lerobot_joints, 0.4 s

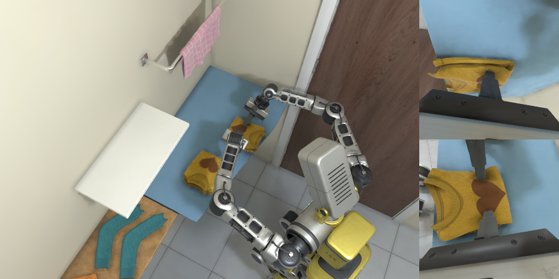R joints 97 37 -99 63 -55 68 -93, 597 -169 36, 14 55 -82, 90 28 34, 0. L joints 99 10 -99 72 -83 54 -15, 569 -73 34, 32 -43 -84, 94 29 21, 0. Torso joints 228. Base. Camera 14 638 1554, 36 -35 -86, -70 -72 0
{"right_j1.pos": 97.3, "right_j2.pos": 37.2, "right_j3.pos": -98.6, "right_j4.pos": 62.5, "right_j5.pos": -54.6, "right_j6.pos": 67.9, "right_j7.pos": -93.3, "right_grip.pos": 0, "left_j1.pos": 99.2, "left_j2.pos": 10.3, "left_j3.pos": -99.0, "left_j4.pos": 71.5, "left_j5.pos": -83.4, "left_j6.pos": 54.0, "left_j7.pos": -14.6, "left_grip.pos": 0, "t1.pos": 227.9, "forward.pos": 0.0, "left.pos": 0.0, "turn_left.pos": 0.0}

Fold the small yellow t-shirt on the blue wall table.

{"right_j1.pos": 97.1, "right_j2.pos": 37.2, "right_j3.pos": -98.6, "right_j4.pos": 62.6, "right_j5.pos": -54.7, "right_j6.pos": 67.7, "right_j7.pos": -93.4, "right_grip.pos": 0, "left_j1.pos": 99.1, "left_j2.pos": 10.3, "left_j3.pos": -99.1, "left_j4.pos": 71.6, "left_j5.pos": -83.5, "left_j6.pos": 53.8, "left_j7.pos": -14.5, "left_grip.pos": 0, "t1.pos": 227.9, "forward.pos": 0.0, "left.pos": 0.0, "turn_left.pos": 0.0}
